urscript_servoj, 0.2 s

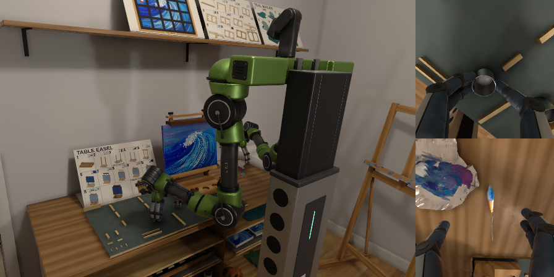R joints 22 20 91 20 -76 151, 611 -399 117, 0 0 -100, -99 -15 0, 126, tips 0 -72 145, 12 71 146, -12 71 146. L joints 27 -13 117 38 -92 111, 393 306 45, 0 0 -100, 68 -73 0, 32, tips 0 25 145, 12 -24 146, -12 -24 146. Torso joints 610. Base. Camera -618 842 773, 75 -59 -29, -60 -79 6
servoj([0.3872, 0.3505, 1.5932, 0.3420, -1.3351, 2.6300]) # right
rq_move(1) # right
set_thumb([0.000, -0.072, 0.145]) # right
set_index([0.012, 0.071, 0.146]) # right
set_middle([-0.012, 0.071, 0.146]) # right
servoj([0.4785, -0.2182, 2.0489, 0.6664, -1.5972, 1.9447]) # left
rq_move(191) # left
set_thumb([0.000, 0.025, 0.145]) # left
set_index([0.012, -0.024, 0.146]) # left
set_middle([-0.012, -0.024, 0.146]) # left
set_torso([0.610])
set_base([0.000, 0.000, 0.0000])

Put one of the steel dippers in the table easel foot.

rq_move(0) # right
set_thumb([0.000, -0.075, 0.145]) # right
set_index([0.012, 0.074, 0.146]) # right
set_middle([-0.012, 0.074, 0.147]) # right
rq_move(221) # left
set_thumb([0.000, 0.014, 0.142]) # left
set_index([0.012, -0.015, 0.144]) # left
set_middle([-0.012, -0.015, 0.144]) # left
